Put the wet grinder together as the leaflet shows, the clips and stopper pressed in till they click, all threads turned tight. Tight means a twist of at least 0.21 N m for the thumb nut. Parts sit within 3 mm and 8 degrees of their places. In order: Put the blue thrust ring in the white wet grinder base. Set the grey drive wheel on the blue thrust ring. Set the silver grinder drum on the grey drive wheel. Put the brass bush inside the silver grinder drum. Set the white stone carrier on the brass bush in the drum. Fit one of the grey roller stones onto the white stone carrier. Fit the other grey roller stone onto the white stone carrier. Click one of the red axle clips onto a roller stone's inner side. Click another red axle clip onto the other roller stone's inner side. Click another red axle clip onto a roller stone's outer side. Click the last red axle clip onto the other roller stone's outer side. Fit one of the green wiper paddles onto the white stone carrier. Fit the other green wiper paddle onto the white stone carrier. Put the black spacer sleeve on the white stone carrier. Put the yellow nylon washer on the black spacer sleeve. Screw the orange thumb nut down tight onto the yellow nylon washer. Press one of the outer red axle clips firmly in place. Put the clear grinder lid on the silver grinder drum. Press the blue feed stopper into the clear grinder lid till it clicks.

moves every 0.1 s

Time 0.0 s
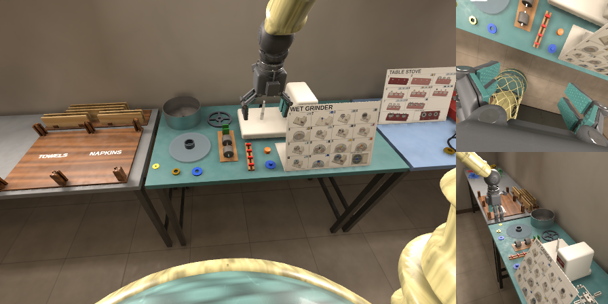C547 R526598386501600500599499511112e533460298

hold
B503500500
B512500499
B524500498
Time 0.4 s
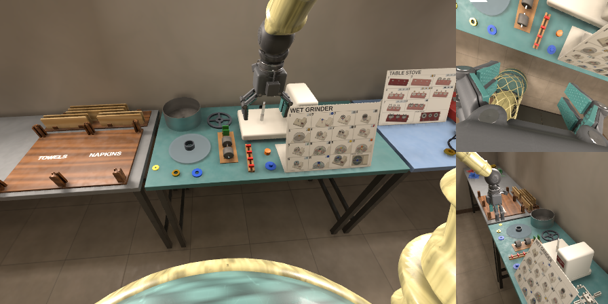C546 R526597386501600501599499511112e533460298

B535500498
B544500497
B552500496
B558500496
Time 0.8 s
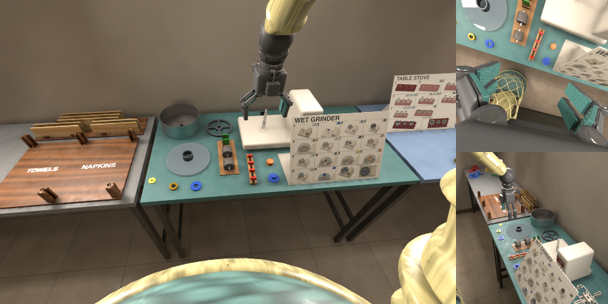C547 R526598386501600500599499511112e533460298

B561500496
B561500496
B559500496
R500499499 B554500496
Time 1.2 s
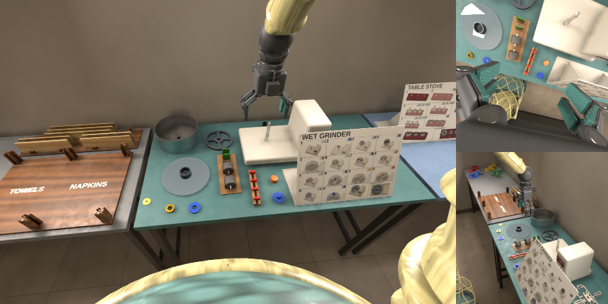C547 R526598386501600500599499511112e534460295

B547500496
B537500497
B526500498
B515500499
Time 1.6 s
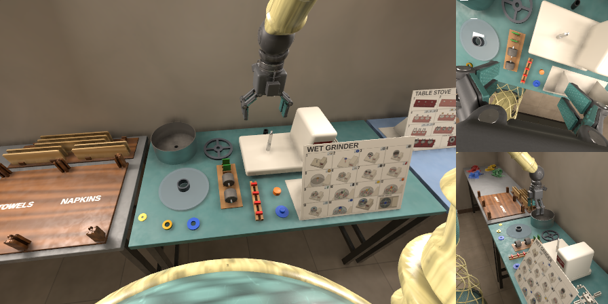C547 R526598386501600500599499511112e533460296

hold
hold
hold
hold
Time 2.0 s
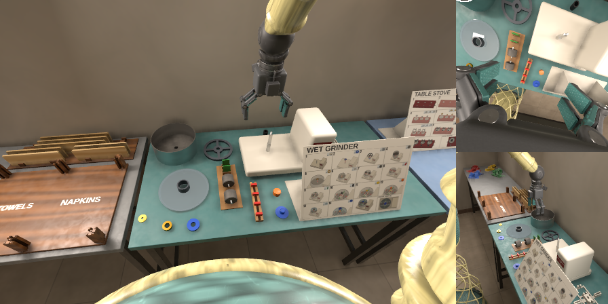C547 R526598386501600500599499511112e533460298

hold
R496498496500500500460
R490498491499501500460
R479509482496502499460
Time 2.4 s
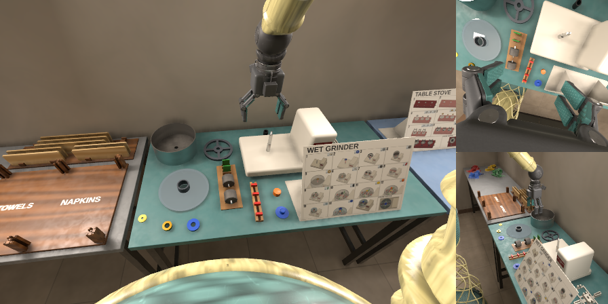C547 R523598384501600499599500510092e532459297

R471525475492504499460
R465538471489505499481
R465542471488506500500
R465544469488507500500
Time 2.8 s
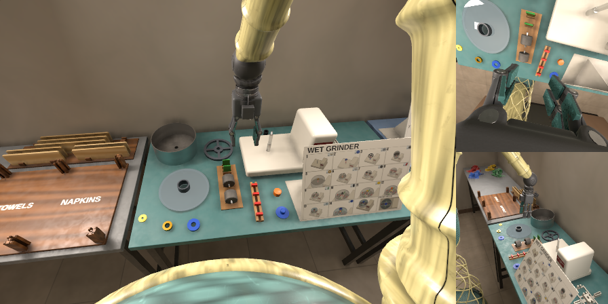C547 R511612373501599486600499504060e522465303

R465544468488507500500
R464544469488506501500
R464544470488506501500e497527537
R464545470488506502500e500530539
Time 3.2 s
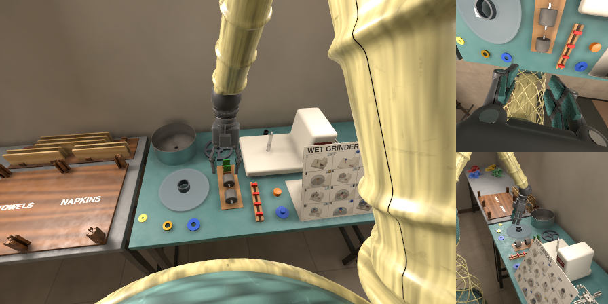C547 R493633358499594466600499493060e515475316

R465544470488506502500e494533537
R465544469488506502500e489536535
R464543470489507502500
R465544470489507503500
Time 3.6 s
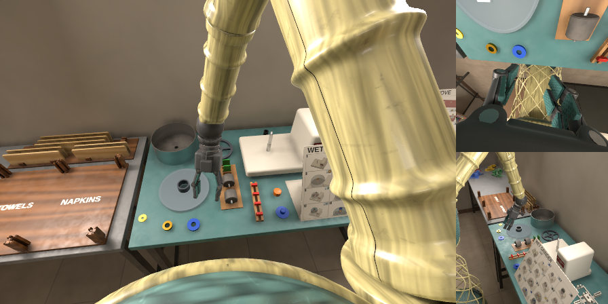C547 R478652345493587451599499484060e510491331

R467545472489506503500e506547543
R470544475490506503500e509550542
R475541479492505503500
R483531486496503502500
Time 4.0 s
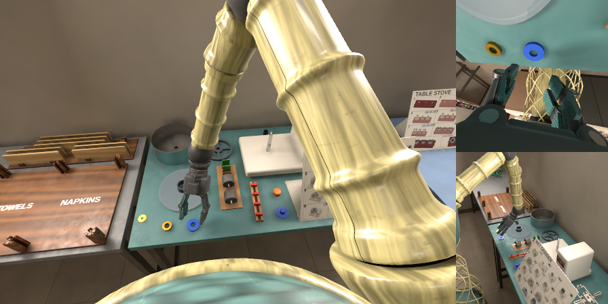C547 R466671334486579440597500477060e509511346

R490520492
R497509497
hold
R501500501500500500500
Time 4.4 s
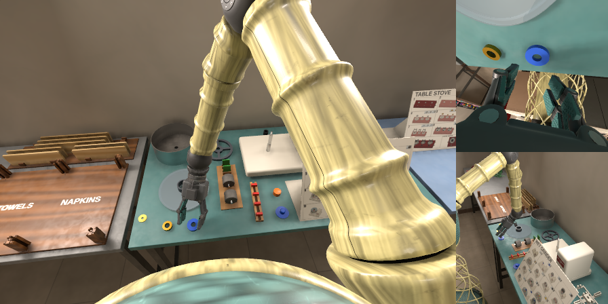C547 R464675333486579440597500477060e508516349

hold
hold
hold
hold
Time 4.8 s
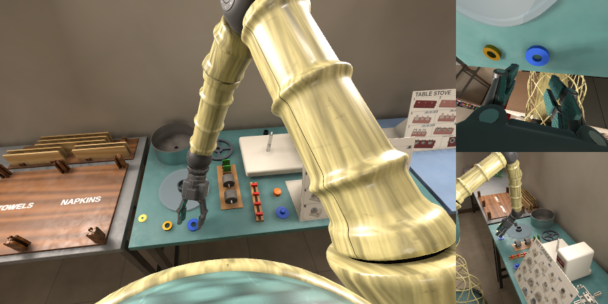C547 R464675334486579440597500477060e508517349

hold
hold
hold
R499505500
R499511500
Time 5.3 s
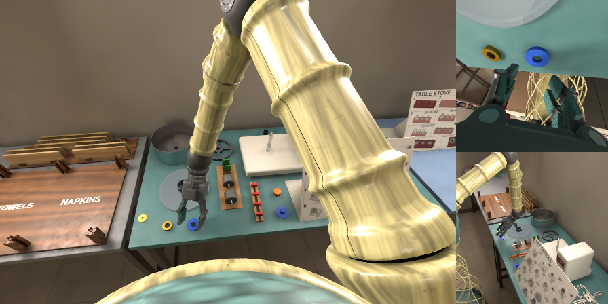C547 R464676334486579440597500477060e508517350

R499516500
R499518501
R499516501
R499512500
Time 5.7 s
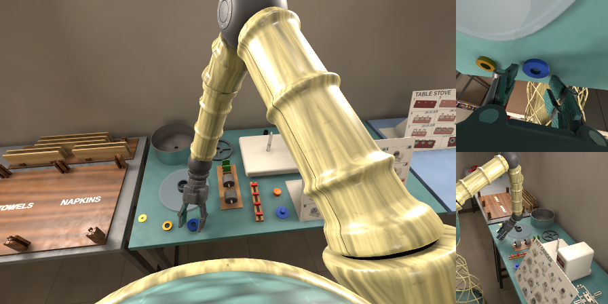C547 R464683334486579440597500477060e506524352

R500506499
hold
hold
R500500499500500500482
hold
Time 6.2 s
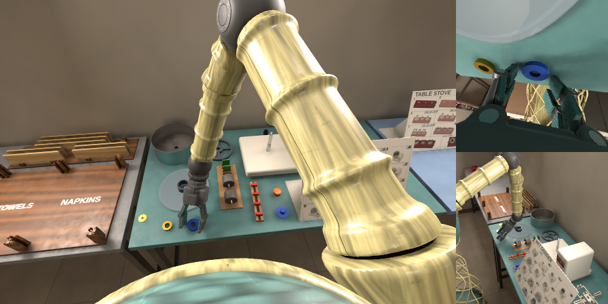C547 R464684334486579440597500477059e506525353

hold
hold
R500500500
R501495502
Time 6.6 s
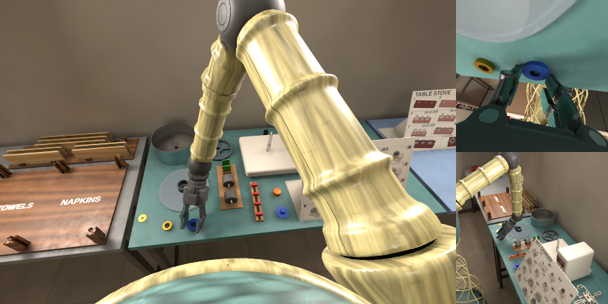C547 R464684334486579440597500477046e506525353

R504489505
R514480514500501500500
R524475525500502500500
R531473534500502500500
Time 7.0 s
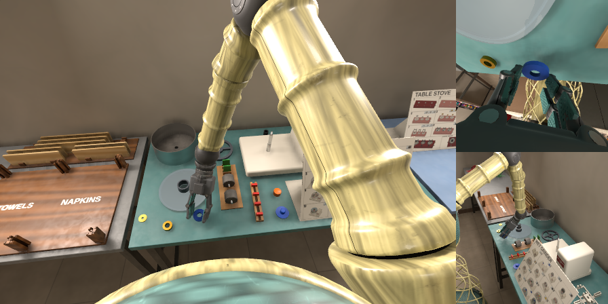C547 R471675342485579441597500475046e512518352

R535474538499502500500
R537475540499502500500
R538476541500502500500
R539477541500502499500
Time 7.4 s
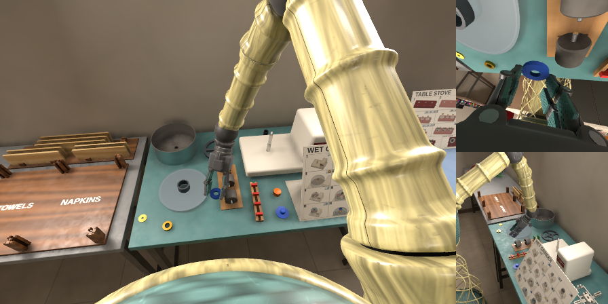C547 R487664359482579441596500472046e526511352

R539478541500503499500
R538479541
R538478541500502500500
R538478541500502500500
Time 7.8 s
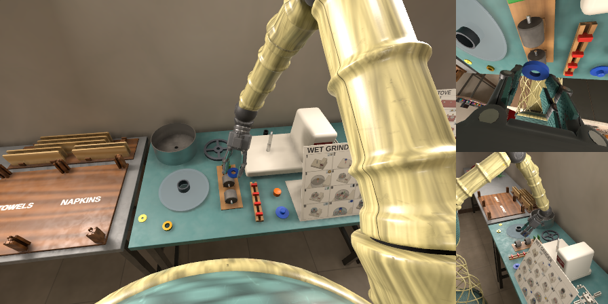C547 R504654377480579441595500468046e537508352

R538478541500503500500
R537478541500503499500
R538478541500502499500
R538478540500502500500
